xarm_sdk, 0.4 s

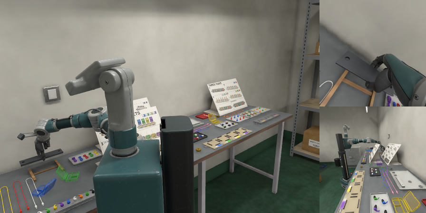R 619 -605 76, 0 0 -100, 61 -79 0, 46, tips 15 16 125, 23 77 125, 6 77 125, -9 40 60, -21 40 54. Base. Camera -48 582 668, 0 -96 -27, -100 1 -5
arm.set_servo_cartesian([618.5, -605.1, 76.2, 179.8, 0.0, 37.9])
arm.set_gripper_position(406)
arm.move_thumb(15.2, 16.5, 124.7)
arm.move_index(23.3, 77.3, 125.5)
arm.move_middle(5.9, 77.3, 125.4)
arm.move_ring(-9.4, 40.1, 59.5)
arm.move_little(-21.1, 39.6, 54.2)
base.move(0.0, 0.0, 0.0)

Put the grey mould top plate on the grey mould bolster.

arm.set_servo_cartesian([613.6, -541.7, 137.1, 179.9, -0.1, 37.9])
arm.set_gripper_position(276)
arm.move_thumb(18.1, 52.2, 113.6)
arm.move_index(21.8, 59.2, 121.6)
arm.move_middle(5.5, 59.3, 119.5)
arm.move_ring(-9.5, 40.6, 57.8)
arm.move_little(-21.0, 40.6, 52.5)
base.move(-0.1, 0.0, 0.0)
